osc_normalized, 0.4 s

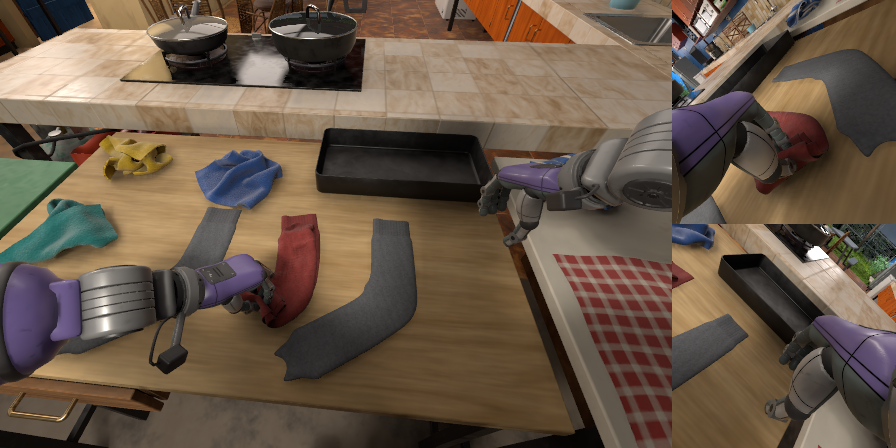R 479 -259 952, 0 0 -100, 98 19 0, 50, tips 15 15 124, 21 79 125, 4 80 125, -13 80 122. L 405 133 831, 13 -13 -98, -70 69 -18, 7, tips 15 -35 124, 21 -57 126, 4 -57 125, -12 -52 122. Base. Head 0 49. Camera 166 0 1305, 66 0 -75, 0 -100 0

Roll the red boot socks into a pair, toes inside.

[0.000, 0.000, 0.000, 0.000, 0.000, 0.000, -0.03, 0.000, 0.000, 0.000, 0.000, 0.000, 0.000, 0.000, 0.000, 0.000, 0.000, 0.000, 0.000, 0.001, -0.005, 0.032, 0.179, 0.187, 0.009, 0.91, 0.000, 0.000, 0.000, 0.000, 0.000, 0.000, 0.000, 0.000, 0.000, 0.000, 0.000, 0.000, 0.000, 0.000, 0.000, 0.000, 0.000]
